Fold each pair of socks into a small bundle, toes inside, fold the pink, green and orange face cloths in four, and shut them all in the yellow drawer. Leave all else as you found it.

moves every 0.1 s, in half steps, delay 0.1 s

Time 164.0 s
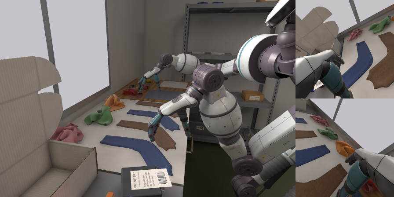C519 R507594579501600501401501486119t521486652i530630654m506630655e642563601 L525591407500600500599500515119t521514652i530370654m506370654e611629423

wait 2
R496500497 L501500497 B500500499
R493500494 L500500496 B500500498
R491500491500498500500 L498500492500498500500 B499500497
R489500490 L499500489 B499500496
R488500488500498500500 L501500488500498500500 B499500494
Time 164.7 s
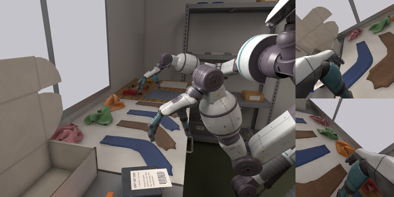C519 R507594579501600501401501485119t521486652i530630654m506630655e642562602 L525591407501600500599500516119t521514652i530370654m506370654e610629423

R484498485500498500500 L501500488500498500500 B499501493
R482500482500496500500 L499500485500496500500 B498501492
R481500478500496500500 L500500482500496500500 B498501492
R480500477500496500500 L501500479500496500500 B498500491
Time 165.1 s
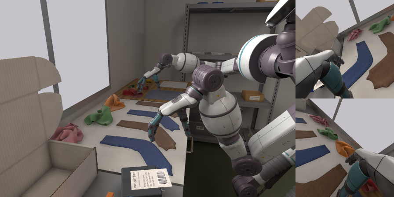C519 R507594579501600501401501485119t521486652i530630654m506630655e643558603 L525591407501600500599500516119t521514652i530370654m506370654e610629423

R475500477498496501500 L501500479500496500500 B498500490
R473502473498496501500 L500500478500496500500 B497500489
R470500473500494500500 L499498476500496500500 B497501488
R471498470500494500500 L499498473500494500500e495498498 B497501487
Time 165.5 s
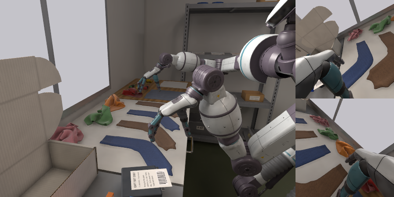C519 R507594579501600500401501486119t521486652i530630654m506630655e643551606 L525591407501600500599499515119t521514652i530370654m506370654e610629423

R469498467501494502500 L500500470500494500500e497498499 B497501486
R467500466501494502500 L501502472500494500500e497500499 B497500486
R464500465498494501500 L502500471498494501500e496502493 B497500485
R464500465498494501500 L501500469500494500500e494500494 B497501484
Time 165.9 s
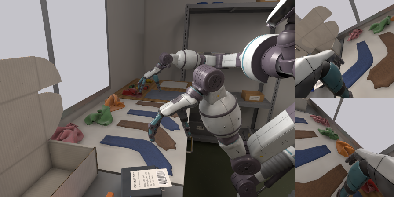C519 R507594579501600501401501485119t521486652i530630654m506630655e643540608 L525591407500600500599500516119t521514652i530370654m506370654e610629426

R463500464500494500500 L500500468500494500500e493498492 B497501484
R463500462500494500500 L500500465500494500500e493500492 B497501484
R461500461500494500500 L499500465500492500500e493500493 B496501484
R462502463498494501500 L499500465500492500500e494500494 B496501483
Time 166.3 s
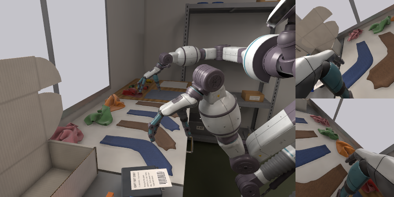C519 R507594579501600501401501485119t521486652i530630654m506630655e642521609 L525591407500600500599500516119t521514652i530370654m506370654e609629427

R462500460498492501500 L501500466500492500500e494500494 B496501483
R462500461498492501500 L503500464498494501500e493500493 B497501482
R458500461500494500500 L501500466497494499500e493500493 B497501482
R458500461500494500500 L499500464499494498500 B497501483
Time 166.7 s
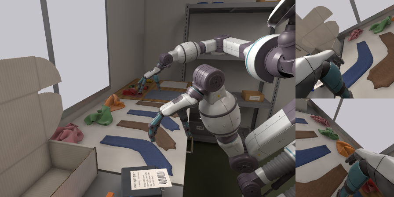C519 R507594579501600501401501485119t521486652i530630654m506630655e639507607 L525591407500600500599500515119t521514652i530370654m506370654e609629429

R459498461500494500500 L499500464500492500500 B496501483
R461500461500492500500 L501500464500492500500 B496501483
R462498461 L502500466500492500500e495498496 B496500483
R462500461498494501500 L503500468500494500500e493498498 B496500483
